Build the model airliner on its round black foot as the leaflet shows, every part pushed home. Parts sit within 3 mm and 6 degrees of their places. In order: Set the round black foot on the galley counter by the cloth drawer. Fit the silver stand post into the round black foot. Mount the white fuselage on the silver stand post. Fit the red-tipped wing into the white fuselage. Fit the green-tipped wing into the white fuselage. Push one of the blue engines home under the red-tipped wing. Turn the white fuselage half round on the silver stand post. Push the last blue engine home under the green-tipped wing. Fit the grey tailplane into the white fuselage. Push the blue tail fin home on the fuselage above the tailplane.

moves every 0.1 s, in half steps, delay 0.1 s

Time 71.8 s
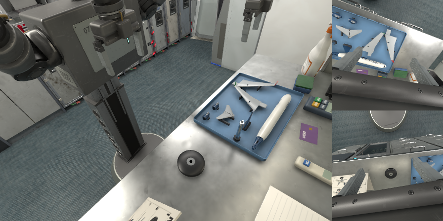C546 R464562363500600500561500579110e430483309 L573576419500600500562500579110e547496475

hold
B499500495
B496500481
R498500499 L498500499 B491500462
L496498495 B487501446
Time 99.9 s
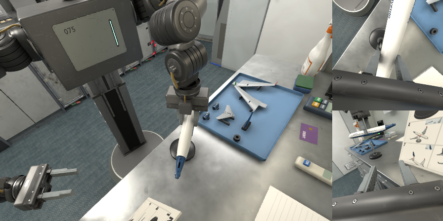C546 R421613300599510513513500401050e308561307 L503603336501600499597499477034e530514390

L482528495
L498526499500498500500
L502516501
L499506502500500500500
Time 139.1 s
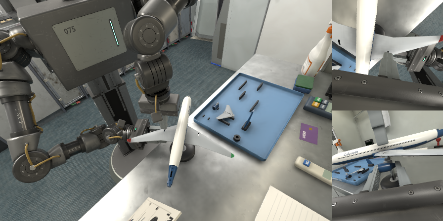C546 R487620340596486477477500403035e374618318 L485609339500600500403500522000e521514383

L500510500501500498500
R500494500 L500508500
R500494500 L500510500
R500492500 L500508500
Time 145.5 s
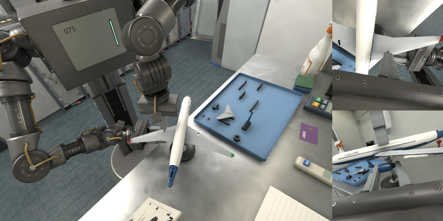C546 R487620340596484478478500403035e374618317 L485609339500600500402500522000e520513383

L500508500
R503498499 L500510500
R502494501 L500510500
R500492500 L500510500
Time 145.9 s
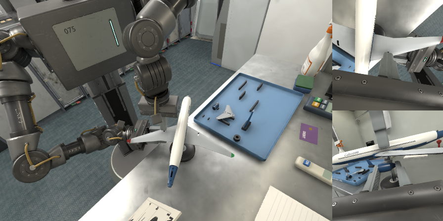C546 R487620340596484478478500403035e374618317 L485610339500600500402500522000e520514382

R499490502 L500508500
R500492500 L499508502499500502500
R500494500
hold
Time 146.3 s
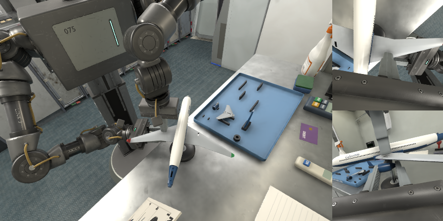C546 R487618340596484478478500403035e374618317 L485612339500600500402500522000e520516382

hold
hold
R500494500 L500506500
R500488500 L500514500
R500482500 L500520500
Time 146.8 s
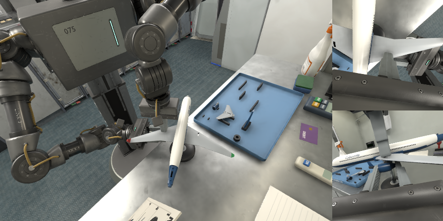C546 R487618340596484478478500403035e374618317 L485612339500600500402500522000e521516382

R500474500 L500526500
hold
hold
R503486499 L502512501
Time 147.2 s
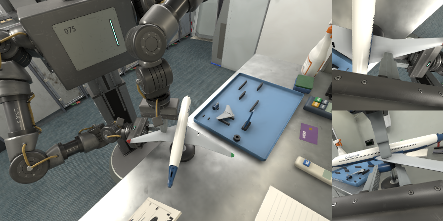C546 R487618340597487478477500403035e374617316 L485613339499600499402499521000e521516382

R502496501 L502500501
R502500501 L502494501
L500494500
hold
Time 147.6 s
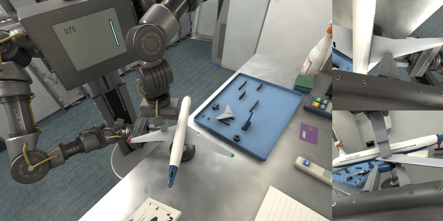C546 R487618340596484478478500403035e374618317 L485612339499600500402499521000e521516382

L499496502
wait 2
L500500500
R500500500500500500515
hold
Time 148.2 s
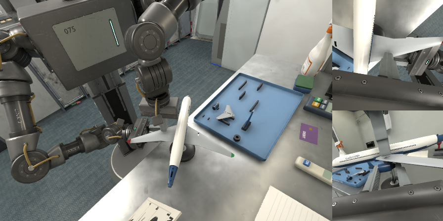C546 R487618340596484478478499403035e374618317 L485611339500600500402500522000e521516382

hold
hold
hold
hold
R496502503 L500492500
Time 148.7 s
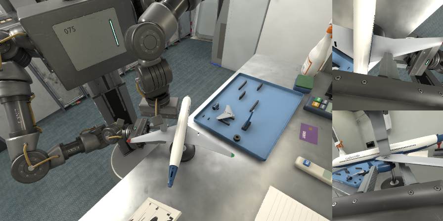C546 R487618340596484478478499403050e374618317 L485612339500600500402500522000e521516382

R492504503 L500478500
R484510505 L502466501500490500500
R471516507 L504460500500470500500
R458520512 L507466499500444500540e502482510
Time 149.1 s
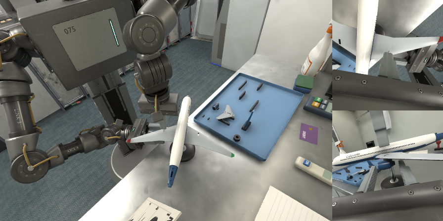C546 R486619340596484478478500403050e373618317 L485608339499600500402500520000e521513383

R443518513 L511474497500420500540
R438516515 L515482497501406498540
R442512515e457506504 L515486497500400500540
R455508512 L515486497500400500537e511504506
